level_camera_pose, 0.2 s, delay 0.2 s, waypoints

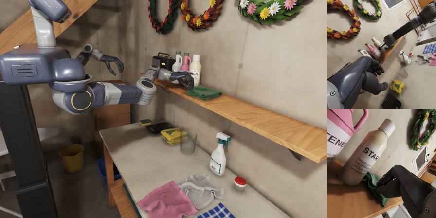R 173 281 1090, 67 74 -7, 73 -68 -7, 0, tips 14 38 125, 22 52 126, 4 51 126, -13 47 122, -27 49 109. L -297 243 1247, 46 88 -8, -87 47 16, 29, tips 15 -25 124, 21 -68 125, 4 -69 125, -13 -68 122, -27 -71 109. Base. Camera 794, 1 37 93, 100 -3 0
R543570522567574493573432493000t500500500i500500500m500500500r500500500l500500500 L426561562546588492413547516029t500500500i500500500m500500500r500500500l500500500 B500500500

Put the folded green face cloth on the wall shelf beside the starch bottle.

R542568520567574496574433496000t501516495i498490497m500496498
